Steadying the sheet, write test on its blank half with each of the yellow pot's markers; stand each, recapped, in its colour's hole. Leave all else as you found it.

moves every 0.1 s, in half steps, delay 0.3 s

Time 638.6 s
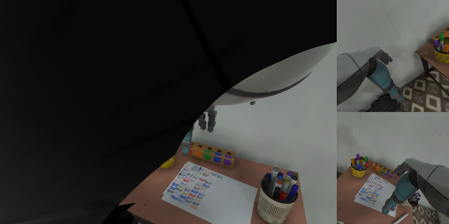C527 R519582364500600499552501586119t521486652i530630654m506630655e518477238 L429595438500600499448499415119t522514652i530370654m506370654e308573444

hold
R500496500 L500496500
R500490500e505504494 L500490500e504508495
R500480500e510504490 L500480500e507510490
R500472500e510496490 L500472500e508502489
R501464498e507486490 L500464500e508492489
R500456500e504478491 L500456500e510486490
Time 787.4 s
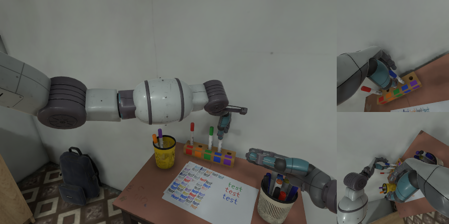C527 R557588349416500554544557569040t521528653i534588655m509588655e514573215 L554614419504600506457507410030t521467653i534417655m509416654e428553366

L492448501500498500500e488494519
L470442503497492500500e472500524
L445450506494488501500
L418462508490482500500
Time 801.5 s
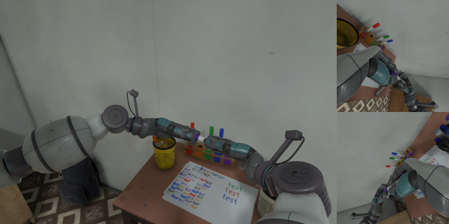C527 R530587365418496556544558568006t522544652i534570654m509570654e502580218 L517588375584500446456443431005t521458653i534432656m509433654e361589327

R505500496
R506500495 Lt504480493i496515494m500506497
R509500494 Lt504478492i495516494m500507497
R512500494 Lt504475491i495517493m500508496
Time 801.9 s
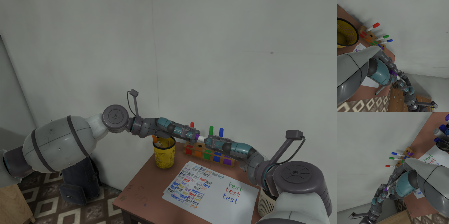C527 R530587364418497556544558568004t522545652i534570654m509569654e502580218 L517588375584500446456443431004t521457653i535433656m508434654e361589327

R513500493
R514500491 Lt504476491
R517500488
R518500486
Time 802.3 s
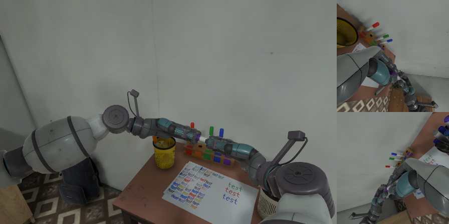C527 R531587364417496556544558569004t522545652i534570654m509569654e502580218 L517588374584500446456443431003t521457653i535432656m509434655e361589327

R517502488 Lt504482494i495514494m499505497
R525502484 Lt504483495m499505498
R529500482
R529500479 Lm500504498
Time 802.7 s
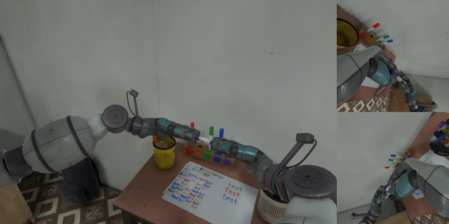C527 R535587362418496557544558568003t522546652i534569654m509569654e503579217 L517588375584500446456443431003t521457653i535433656m509434654e361589327

R521502486
hold
R501498498
hold
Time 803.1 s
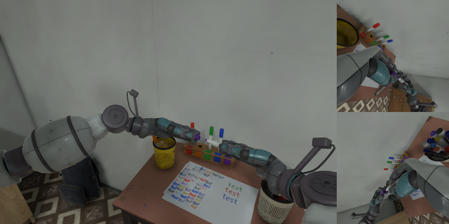C527 R541587358418497557545558568003t522546652i534569654m509569654e505578215 L517588375584500446456443431004t521457653i534432656m509434654e361589327

R500500500
R502502501500498497500t501515495i497491497m499493497 L500504500502500501500t503485495i497512495m500503499
R503504502500496493500t501512496i498492497m499494497 L500510500503500502500t503487496i498511496m500502499
R506508505499492484500t501510497i498493498m500495498 L503520500508498503500t503488497m500501500
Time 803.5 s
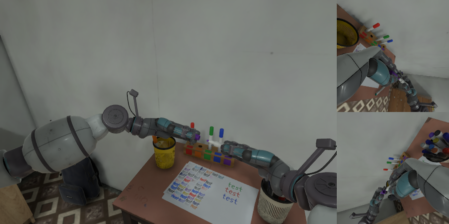C527 R541587357418497556544558568003t522546652i534569654m509569654e506577215 L517588375584500446456443431004t521457653i534432656m509434654e361589327

R508514506500488477500t500509497i498494498m500496498 L504530501511498506500t503490497i498511496
R512516507499484472500t500508497i498494498 L506540499514498508500
R515516507500484467500t500508498m500497499 L506542499514498508500t503491497i497510496m500501499
R514516508498484466500t500508498 L504544498514498508500t503491498i497509497
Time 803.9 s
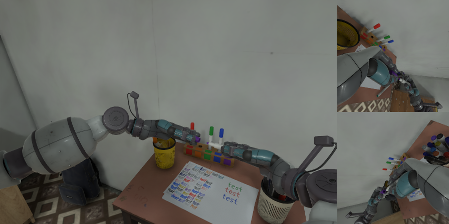C527 R542589358415503553546554570004t522545652i534570654m509569654e508577216 L517591375585504447457445429004t521457653i535432656m509433655e361589327

R511518508498482466500t500507498i499495498 L504544498516498509500
R510516507498482466500 L506544499516498509500e502500501
R510518507500482467500 L506544499516498509500e494496518
R507518508500482467500 L504546501516498509500e495496516
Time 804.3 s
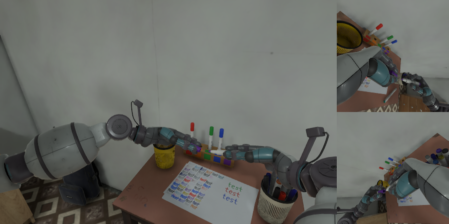C527 R544594359412524542548543576005t522544653i534570654m509569654e514573220 L518601375585514448461450423005t521458653i535433656m509433654e362589326

R503518510498482466500 L504544501516498509500e503500500
R501518508498484466500 L504542498516498509500t503490497i497510496e510502487
R502518507501484466500 L505546496513498510500t503489497i497511496e508502489
R501520506501482466500 L505546496514496508500e504500501
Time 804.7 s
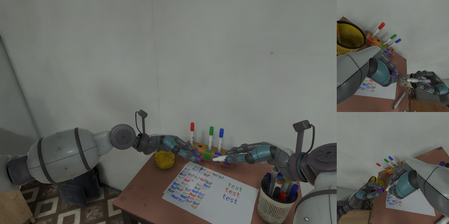C527 R546599360416545530547532583005t522544653i534570654m509569654e520570224 L519611375584526452465456417005t521458654i535432656m509433654e361589328

R500520507498482466500 L506544499516496509500e505500504
R497520508498484466500 L504544501516498509500e512502491
R494522505500484467500 L506544499516498509500e519506479
R494524505500482467500 L505546496516498509500e519508472
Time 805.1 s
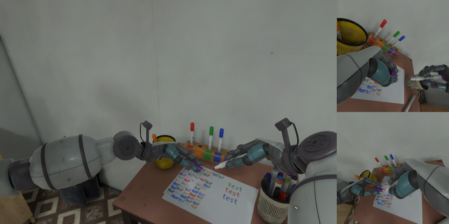C527 R547604361427565520542520588005t522544653i534570654m509569654e523568226 L520621375583536457470464412004t521458653i535433656m509433654e363589327

R492524504500482467500 L505546496516498509500e522508471
R494522505500482467500 L506542499514498508500
R491526506498484466500 L504540501512498507500
R489528504498484466500 L503534500508498506500
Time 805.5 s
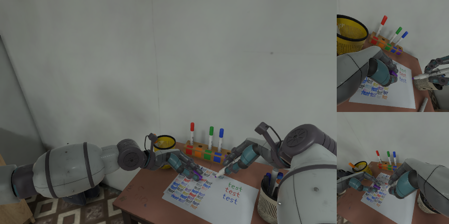C527 R546609362443581511534511593005t522544653i534570654m509569654e525566227 L521631375580546462473472408004t521458653i535433656m509433654e365590324

R489530502500482467500 L501528498
R488532499500482467500 L500522500502498501500
R487534500500482467500 L500520500
R487532500500482467500t500507498m500498499 L503514500
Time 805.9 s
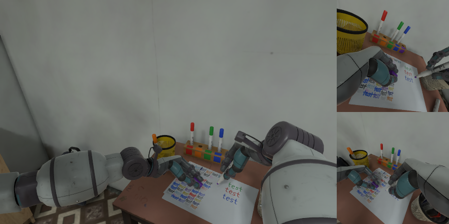C527 R545615363463593505524504597005t522544653i534570654m509569654e526566227 L522639375578553466475477406004t521458653i535433656m509433654e369591320

R487532500500484467500 L502510501
R490536500499486472500 L500508500
R492536501500490480500 L498508499
R496532499500494487500 L500506500
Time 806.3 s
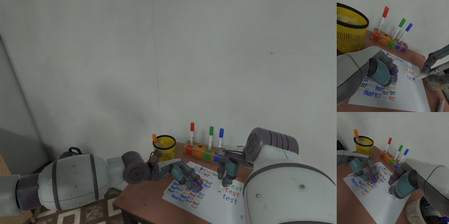C527 R544623363487599502511500599005t522544653i534570654m509569654e525566226 L522643375578553467475478406004t521458653i535433656m509433654e371591319

R498524499 L500504500t501489497i497508497m500505498
R500514500
hold
R500502500 L500502500
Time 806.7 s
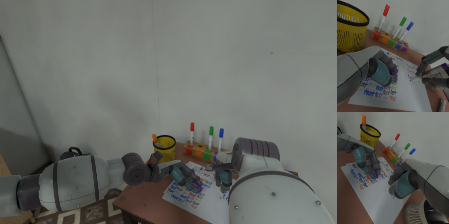C527 R543630363500600501505499600005t521544653i534570654m509569654e523567225 L522645375578553467475478406004t521458653i535433656m509433654e371591319

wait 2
R497506500t501511497i499493498m500495498
R496512502t501513496m499494497
R499512502i498492497
Rt501513496
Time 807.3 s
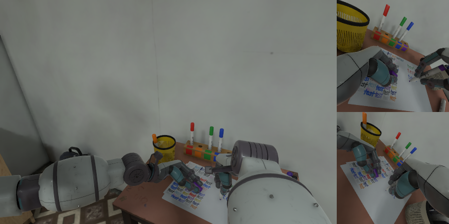C527 R543631363500600501505499600005t521544653i534570654m509569654e523568225 L522645375578553467475478406004t521458653i535432656m509434654e371591319

R500504500
hold
hold
hold
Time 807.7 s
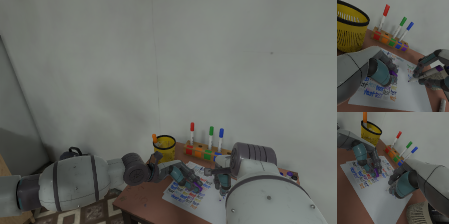C527 R543633363500600501505499600004t521545652i534569654m508569654e522568226 L522645375578553467475478406004t521458653i535432656m509434654e371591319

R509502494
R516502489 L500504500
R514498491
R506494499
R500494510
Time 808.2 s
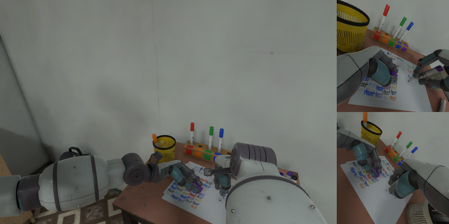C527 R543633362500600501505499600004t521545652i534569654m508569653e522568225 L522645375578553467475478406004t521458653i535432656m509434654e371591319

R499496517
R500504513
R499508504
R495508494
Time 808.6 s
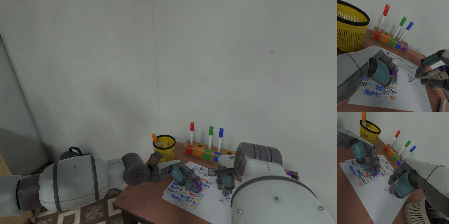C527 R545632362500600501505499600004t521545653i534569654m508569653e523568225 L522645375578553467475478406004t521458653i535432656m509434654e371591319

R491504486
R489504482
R489504482
R492504484
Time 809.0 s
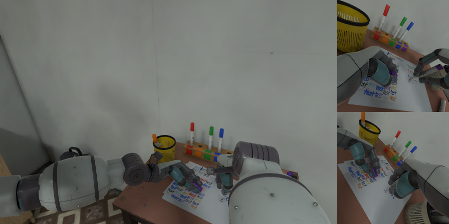C527 R544633363500600501505499600004t521545653i534569654m508569653e523568226 L522645375578553467475478406004t521458653i535432656m509434654e371591319

R498504489
R503504492
R506502495
R505498496
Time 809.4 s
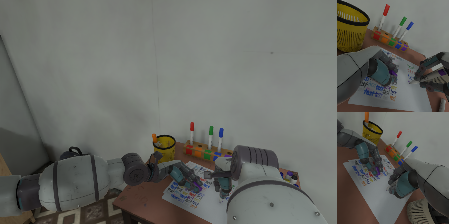C527 R542633360500600501505499600004t521545653i534569654m508569653e522568222 L522645375578553467475478406004t521458653i535432656m509434654e371591319

R504494501
R509494504
R514496505
R512504504
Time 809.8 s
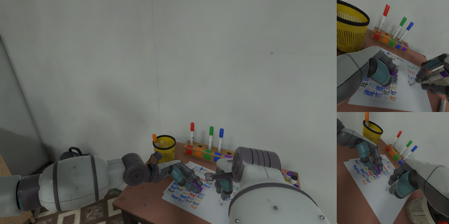C527 R543633359500600501505499600004t521545653i534569654m508569653e523568221 L522645375578553467475478406004t521458653i535432656m509434654e371591319

R506510502
R508508496
R514504491
R514504495
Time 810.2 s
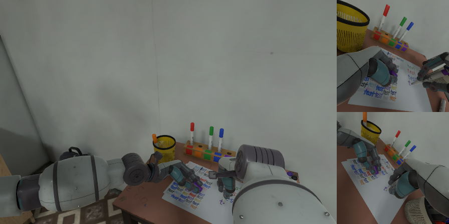C527 R545632359500600501505499600004t521545653i534569654m508569653e524567222 L522645375578553467475478406004t521458653i535432656m509434654e371591319

R508504503
R500504510
R496504512
R491504508
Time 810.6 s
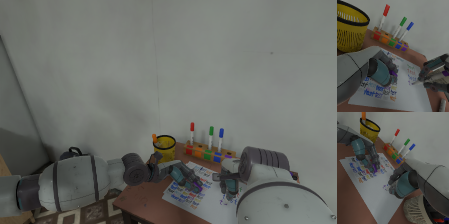C527 R547633358500600501505499600004t521545653i534569654m508569653e524567222 L522645375578553467475478406004t521458653i535432656m509434654e371591319

R489504502
R489504494i498492497m501496498
R489504492
R493504490
